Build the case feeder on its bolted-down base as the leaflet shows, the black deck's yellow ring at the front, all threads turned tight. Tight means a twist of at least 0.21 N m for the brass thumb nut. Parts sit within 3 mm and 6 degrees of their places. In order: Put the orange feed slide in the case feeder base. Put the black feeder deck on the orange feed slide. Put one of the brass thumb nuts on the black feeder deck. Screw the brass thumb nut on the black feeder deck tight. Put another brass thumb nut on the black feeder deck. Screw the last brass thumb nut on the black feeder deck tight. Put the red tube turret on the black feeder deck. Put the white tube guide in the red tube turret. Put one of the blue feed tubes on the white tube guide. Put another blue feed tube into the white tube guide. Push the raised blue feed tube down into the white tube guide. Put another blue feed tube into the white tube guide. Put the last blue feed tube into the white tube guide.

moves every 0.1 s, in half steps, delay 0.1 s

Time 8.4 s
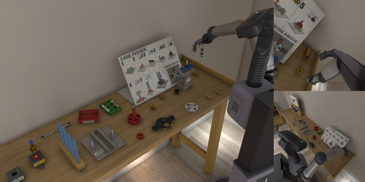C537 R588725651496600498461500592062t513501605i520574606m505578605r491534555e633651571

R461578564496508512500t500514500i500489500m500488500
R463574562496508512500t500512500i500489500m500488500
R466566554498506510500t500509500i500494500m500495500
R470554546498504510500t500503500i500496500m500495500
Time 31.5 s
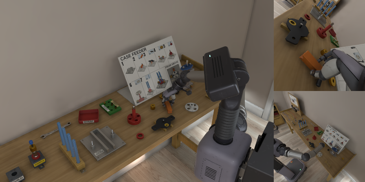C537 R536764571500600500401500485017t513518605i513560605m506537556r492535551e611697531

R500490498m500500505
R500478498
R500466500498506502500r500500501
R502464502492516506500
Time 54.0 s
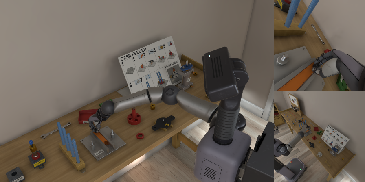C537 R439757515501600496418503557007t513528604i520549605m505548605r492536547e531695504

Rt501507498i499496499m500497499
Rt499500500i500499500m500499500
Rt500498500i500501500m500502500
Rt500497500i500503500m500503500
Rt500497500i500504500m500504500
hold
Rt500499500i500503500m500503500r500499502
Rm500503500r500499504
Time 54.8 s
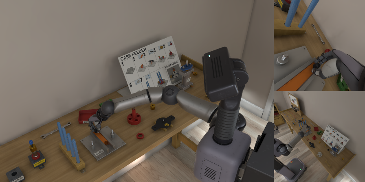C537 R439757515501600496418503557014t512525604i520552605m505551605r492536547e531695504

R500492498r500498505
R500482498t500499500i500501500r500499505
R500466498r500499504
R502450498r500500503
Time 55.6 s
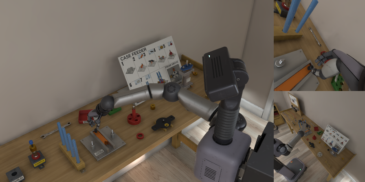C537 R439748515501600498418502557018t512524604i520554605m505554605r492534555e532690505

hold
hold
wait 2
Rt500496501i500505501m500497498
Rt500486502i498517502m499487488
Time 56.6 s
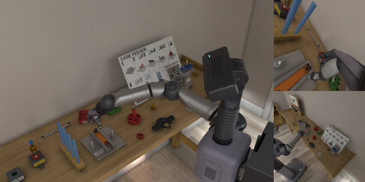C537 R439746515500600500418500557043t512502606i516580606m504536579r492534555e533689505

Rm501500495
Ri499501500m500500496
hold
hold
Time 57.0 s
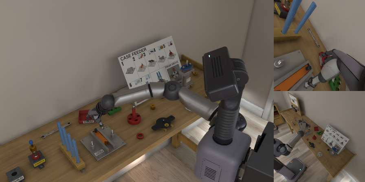C537 R439746515500600500418500557060t512490603i513590603m505536565r492534555e533689505

R520494502500504500500t500511502i499489502m500501499
R544490506500508500500t500517502i499488502
R576484513500514500500i500488501
R600480519500518500500t500510500i500489500
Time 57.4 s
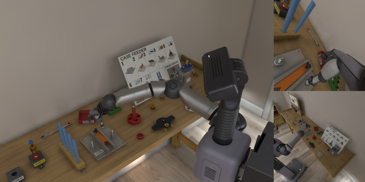C537 R441746516500600500419500559047t512499605i512580606m505537563r492534555e535687507

R616478521500520500500t500509500i500490500e590440553
R624478523500522500500t500512500i500490500e596446549
R626476523500522500500i500490500e600452543
R624476523500522500500t500508500i500488500e600460537
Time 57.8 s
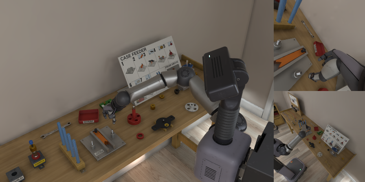C537 R460743520500600500426500568028t512512605i512568606m505537562r492534555e549676516

R624478523500522498500t500505500i500494500e602468533
R624482523500522498500t500505499i500494499e604478529
R626490523500524498500t500502499i500496499
R626502523500524498500t501505498i501492498m500500499r500500499
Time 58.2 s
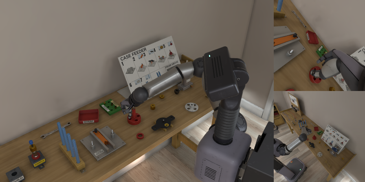C537 R482739525499600500436499577015t512520605i513558606m505537562r492534555e567670522

R624514523500522498500t500502500i500499500m500499500r500500501
R620526523500522498500t500503500i500498500r500500499
R616534521500522498500t501508499i501494499m500500498r500500498e600538521
R610538519500520498500t500501500i500499500m500501500r500501500e598546517
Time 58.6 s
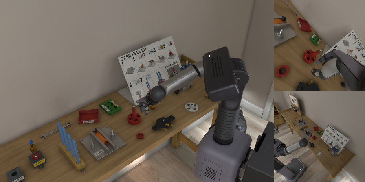C537 R503741529499600500447500585009t513524604i513554605m505536562r492534555e586671526

R598536517500518500500t500498501i500503501r500500501
R582532513500514500500i499505501
R562524509500512500500m500500501
R542518506500508498500
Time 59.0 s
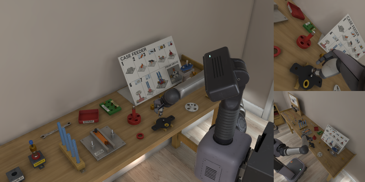C537 R521747533499600500457500590008t513525605i513554605m505537562r492534555e602679529

R524510504
hold
hold
hold
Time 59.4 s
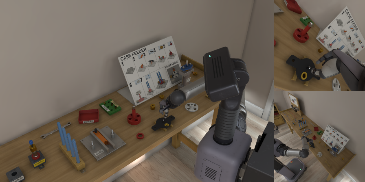C537 R527750534500600500460500592009t513524605i513555605m505537563r492534555e608683529

R498498498
hold
hold
R498498498
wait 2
R496514500
R496530502
R496546502
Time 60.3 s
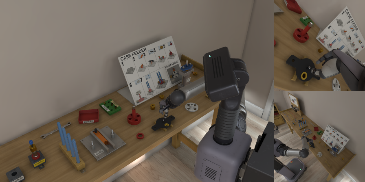C537 R527750534500600500460500592009t513524605i513555605m505537563r492534555e607683529

R498550502
R500544498
R500532498
R500518498
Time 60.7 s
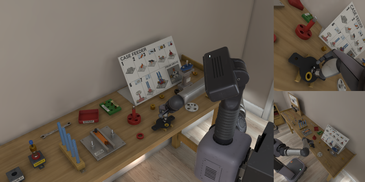C537 R526758535500600500460500592009t513524605i513555605m505537563r492534555e604684530

hold
hold
hold
Rt500506499i500496500
R498498498t500507499
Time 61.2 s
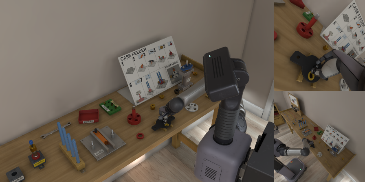C537 R527761535500600500460500592009t513524605i513555605m505537563r492534555e603684530

Rt500506500i501495500
Rt500504500i501495500
Rt500503500i501495500
Rt500505500i500495500
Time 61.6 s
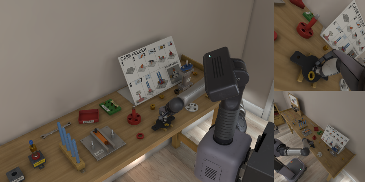C537 R526761535500600500460500592001t513530605i514550605m505537563r492534555e602684530

Rt500502499i500498499
Rt501506497i501494497m500500498r500500499
R500498498t501508496i502492496m500500497r500500497
R500484498i501492497
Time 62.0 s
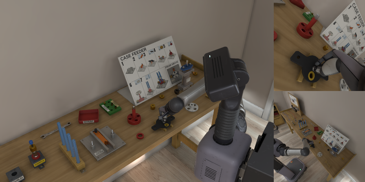C537 R526761535500600500460500592000t513531604i514548605m505537562r492534555e602684530

R496470496t500508498m500500497
R478460490t500505499i500496499r500500498
R452456480t500503499i501497499m500500497r500500498
R422460469t501504499i501495499
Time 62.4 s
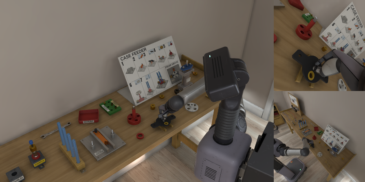C537 R526757534500600500460500592000t513532604i513548605m505537559r492534552e603683530

R398462459t501505498i501494498m500500498r500501498e386450489
R384468453t501507498i501493498m500500498e374458481
R378470449t500508498m500500498r500501498e372468473
R378474449t500509497i501492497m500500498r500501498e374478465
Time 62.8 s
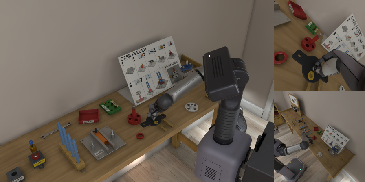C537 R510750529500600500460500592000t513532604i514547605m505537556r492535550e585674528

R376474447i501491496m500500498e380488461
R376478447e384498455
R376480447t501509497r500501499e388506451
R376484447e392514445
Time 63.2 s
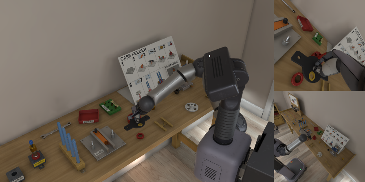C537 R488746520500600500460500592000t512532604i514547605m505537554r492536548e563671521

R376488447e395522441
R378492449e399532435
R382496451e403540431
R396498457e417544435
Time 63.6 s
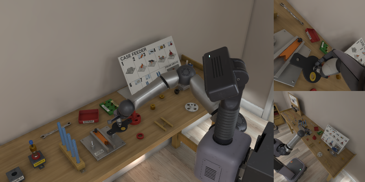C537 R467744511501600500460500592000t512533604i514546604m505537554r492536547e544674510

R414502465
R440506475
R464512484
R484510492
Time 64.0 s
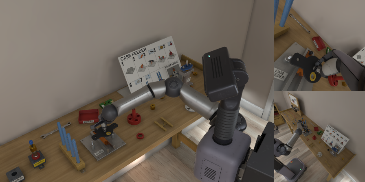C537 R450745504501600500460501592000t512533604i514546604m505537554r492536547e532682500

hold
hold
hold
R500498498500502500500i501495499m500501499
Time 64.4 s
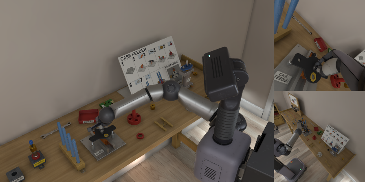C537 R448747503500600500460500592000t513535603i514544603m505537554r492536547e530684498

R500498498
Rt500501502i500501502m500499509r500497508
Rt500501501i500499501
Rt500502501i500497501
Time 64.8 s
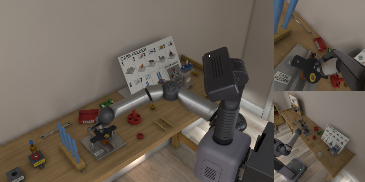C537 R448746503500600500461500592000t513535604i514545605m505537555r492535549e530684497

R500498498502502500500t500504499i500495499
R500498498504506500500t501509497i501490497m500500498r500501499
Rt501505499i501495499r500500498
Rr500501498
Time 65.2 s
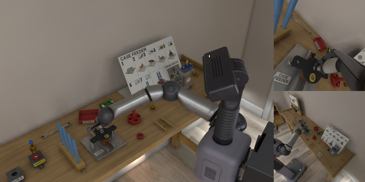C537 R448746503500600501462499592000t512535605i514543606m505536562r492534555e529684497

Rr500500499
Rt501504498i500498499
Rm500500501r500500501
Ri500499500
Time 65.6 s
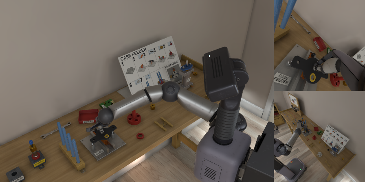C537 R448746503500600501463499593000t512534605i514542605m505536560r492534553e529684496

R500498498500502500500t500503499i500501500m500500502r500500502
R498498498500506500500t501505498i501498499
R498500496500510500500t501507498i501496498m500500499r500500499
R496500496500514500500t501506498i501498499
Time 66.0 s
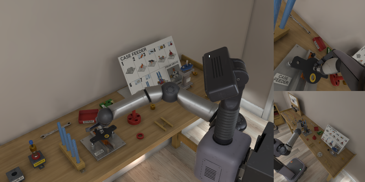C537 R448746503500600501465499594000t512533605i515542605m505536562r492534555e529684496

R496502496500514500500t501504499i500501500r500500499
R498502498500512500500t501503499i500502500m500500501r500500501
R498502498t500503499
R500500498500504500500i500501500
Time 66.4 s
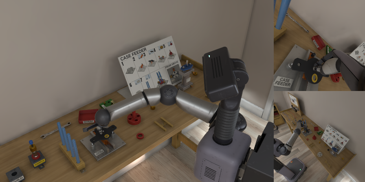C537 R447747502501600501472499596000t512533605i515542605m505536561r492534554e527686493

Rt501504499i500500499
Rt501504499
hold
Ri500501500
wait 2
R504498498
hold
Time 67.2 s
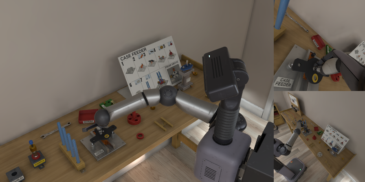C537 R447747502501600501473499596000t512533605i515542605m505536561r492534554e526687492

hold
Rt500503499
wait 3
Rt501504499
hold
hold
R500498498
R498496498500504500500
R496496496500508500500
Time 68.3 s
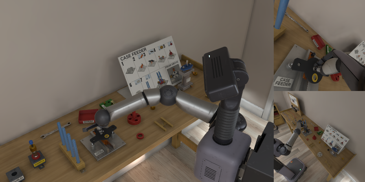C537 R447747502501600501474499596000t512533605i515542605m505536561r492534554e527686493

R496496494500510500500
R496498494502510500500
R496498494502510500500
R496500494500508500500
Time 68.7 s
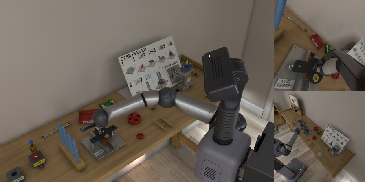C537 R446747502501600501479499598000t512533605i515542605m505536561r492534554e525688490

R496504496500506500500
R498508498500504500500m500500499
R500510498r500500499
R502512498
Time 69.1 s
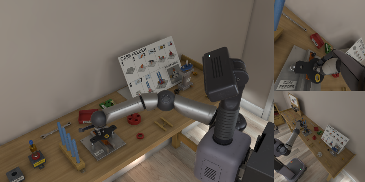C537 R445748501501600501483499598000t512533605i515542605m505536561r492534554e524690488

R502512498t500504498
R502512498
R500512498t501505498i501499499
R500514500t501507498i501496498m500500499r500500499
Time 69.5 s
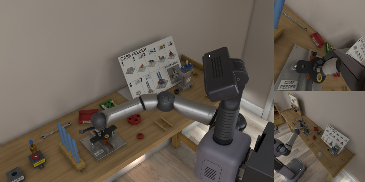C537 R446750501501600501483499599000t512533604i515542605m505536560r492534554e524690488

R500500500t501512496i501492496m500500497r500500498
Rt501510497i500494497
Rt502508498i500496498m500500497r500500498
Rt502507499i499498499m500500499
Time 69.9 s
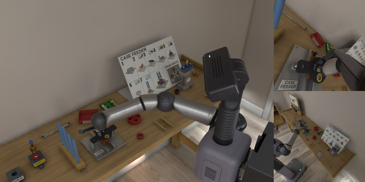C537 R445750501501600501483499599000t510534604i516540604m505536558r492534552e523691488

Rm500500501
Rt502505499i499501500m500500502r500500501
Rt502503500i499502501m500500503r500500503
R502494498t502504500m500500503
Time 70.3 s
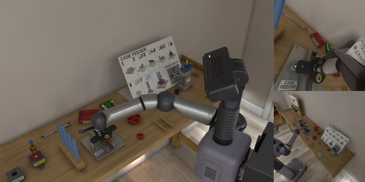C537 R445749501501600501483499599000t510533605i514541605m505536558r492534551e524690488

R502488498m500500503r500500503
R500480500t502508497i501494498m500500501r500500501
R500476500t502507497i501495498
R502482498i501494498m500500499r500500499
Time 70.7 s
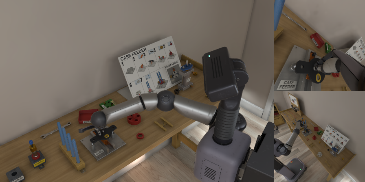C537 R445748501501600501483499599000t511535605i514543605m505536561r492534554e524690488

R502490498t502506498i500496498
Rt502504499i500499500
Rm500500501r500500501
hold
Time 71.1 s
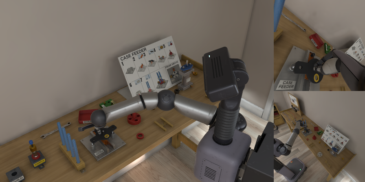C537 R445746501501600501483499599000t511534605i514542605m505536560r492534554e524689488

Rt502507499i501496499
Rt502507498m500500499r500500499
Rt502505499i501497499m500500498
R500498498500502500500i500498499m500500499
R498498496500506500500i500497499
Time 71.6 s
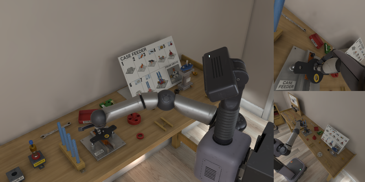C537 R445746501501600501483499599000t511535605i515543606m505536560r492534554e524689488

R496496496498508500500t502505498
R494496496498512498500i501495498m500500499r500500499
R494496496496512498500t502504498i501496498
R494498496498510498500t502505498i501495498
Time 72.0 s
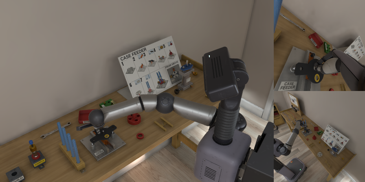C537 R445746501502600500488500599000t511535605i514543605m505536560r492534553e523690485

R496498496498508498500m500500499r500500499
hold
Rm500500499
Rr500501499
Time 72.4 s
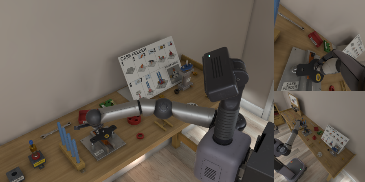C537 R444746501503600499493502600000t511536604i515544605m506536559r492534552e521694481

Rt501504499i501496499m500500499
hold
Rt501504498
R498498498500504502500
R496496496500508502500
R494496496500510500500
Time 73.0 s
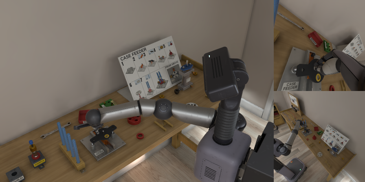C537 R443746501502600499494502600000t511535604i516543606m506536558r492535551e521695480

R494496492500508500500t501504499
R496496488e492530468
R500496494502504502500
R506498502500506500500e498510496
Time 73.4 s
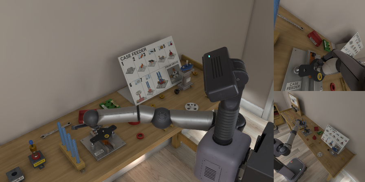C537 R442745499502600498498502600000t511535604i516543606m506536558r492535551e519701473

R506500506e498508498
R504500502500502500500e498504500
Ri500497499e498502500
hold
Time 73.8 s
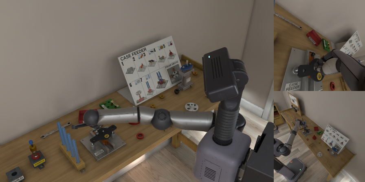C537 R443745500502600498500502600000t511535604i516543606m506536558r492535551e519702473

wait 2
Rt501503499
hold
R502498498
R502498496
R502498498500502500500e498504500
Re498510494
R502500498500504500500
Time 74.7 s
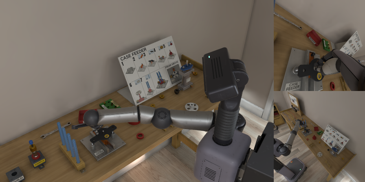C537 R443745500502600499501501600000t511535604i515543606m506536558r492535551e519702473

R502504498
R502508498
R502512498
R502512498
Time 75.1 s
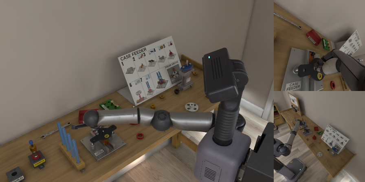C537 R443746500502600498502502600000t511535604i515543606m506536558r492535551e519703472

R502512498
R502512500
R502512500
R502512500
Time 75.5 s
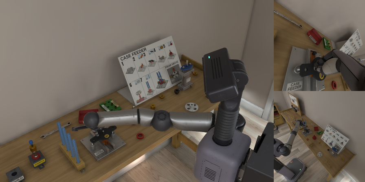C537 R443748500502600499502501600000t511535604i515543606m506536558r492535551e519704473

R500512498
R500512498t501503498
R500516498t502508497i501493497
R500498498t502510496i501490496m500500498r500500498
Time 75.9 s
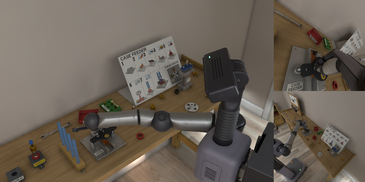C537 R443750500501600499502501600000t511535604i515543606m506536558r492535551e519705472

R500498498t502510497
Rt502510497m500500497
Ri500491496r500501498
Rt503510497i500490496m500501498
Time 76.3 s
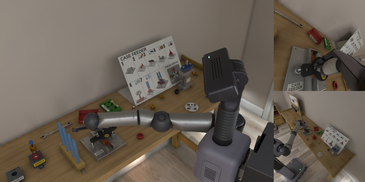C537 R443750500502600498502502600000t510537603i516542605m506536555r492535549e518705472

Rr500501498
R502496500t503509497i500491496
R502484500500498500500t502503499i499495498m500500502r500499501
R504468502500494502500t502493500i498505500m500500505r500499504
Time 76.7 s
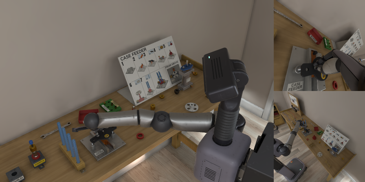C537 R443750500502600498502501600000t510537604i517542605m506537554r492536547e519705472

R510462506500482502500t502486501i497513501r500498508e523450592
R516462510500468502500t501487500i497514501m500500505
R520468512500458502500i498510500m500500505
R522472510500454502500t500496500
